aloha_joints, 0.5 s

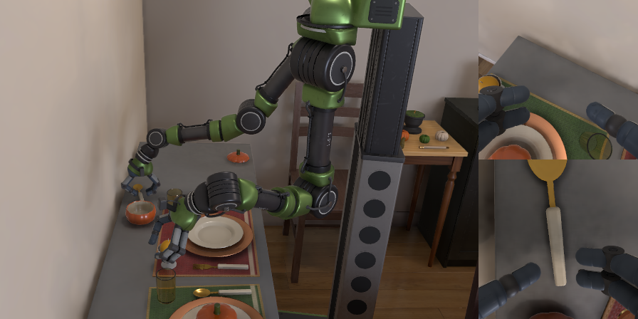R joints -2 26 52 21 -43 146, 671 -169 788, 0 0 -100, -91 -42 0, 31, tips 0 -25 129, 12 24 131, -12 23 130. L joints 47 -10 127 48 -88 73, 442 458 1012, 54 35 -77, 55 -83 0, 53, tips 0 35 133, 12 -35 134, -12 -34 134. Torso joints 696. Base. Camera 147 1464 1768, 9 -89 -44, -99 -12 4
[0.823, -0.171, 2.212, 0.837, -1.544, 1.267, 0.42, 0.000, 0.035, 0.133, 0.012, -0.035, 0.134, -0.012, -0.034, 0.134, -0.040, 0.455, 0.914, 0.374, -0.748, 2.549, 0.25, 0.000, -0.025, 0.129, 0.012, 0.024, 0.131, -0.012, 0.023, 0.130, 0.696, 0.000, 0.000, 0.000]

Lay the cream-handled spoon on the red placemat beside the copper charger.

[0.824, -0.171, 2.213, 0.837, -1.545, 1.267, 0.42, 0.000, 0.035, 0.133, 0.012, -0.034, 0.134, -0.012, -0.035, 0.134, -0.038, 0.500, 0.755, 0.439, -0.644, 2.473, 0.25, 0.000, -0.026, 0.129, 0.012, 0.024, 0.131, -0.012, 0.024, 0.130, 0.696, 0.000, 0.000, 0.000]
